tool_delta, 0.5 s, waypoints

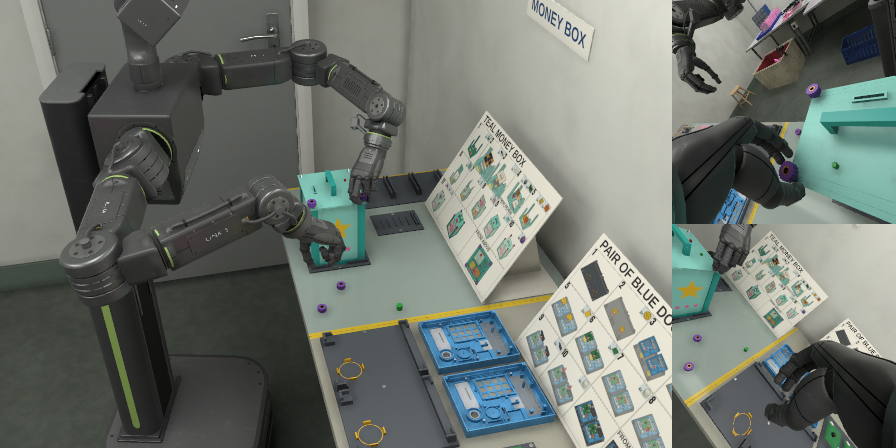R -42 833 1060, 0 100 0, 90 0 44, 22, tips 13 21 105, 20 56 105, 5 56 105, -8 34 55, -18 33 50. L 43 904 1393, 0 100 -1, 48 0 87, 30, tips 13 -18 105, 20 -60 105, 6 -60 105, -8 -34 52, -18 -34 48. Base. Camera 1092, -1 58 82, 100 2 0

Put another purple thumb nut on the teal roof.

R500500500t500500500m500500500r500499500l500500500 L500500440t500500500i500501500m500500500r500500503l501501502 B500500500
